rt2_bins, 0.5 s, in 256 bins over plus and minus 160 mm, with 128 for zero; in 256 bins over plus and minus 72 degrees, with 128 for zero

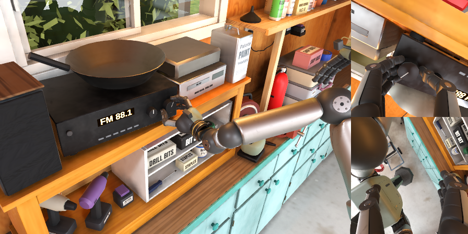R 332 39 223, 9 26 -96, 89 -46 -4, 126, tips 0 -75 145, 23 74 147, 0 74 147, -23 74 147. L 762 316 73, 99 -15 0, 14 92 -37, 41, tips 0 28 144, 23 -19 145, 0 -31 147, -23 -21 145. Camera 134 930 614, 58 -60 -55, -70 -71 3

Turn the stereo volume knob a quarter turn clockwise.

0 128 128 128 128 128 128 0 128 128 128 128 128 128 128 128 128 128 128 128 128 128 128 208 117 123 202 128 128 128 128 128 128 128 128 128 128 128 128
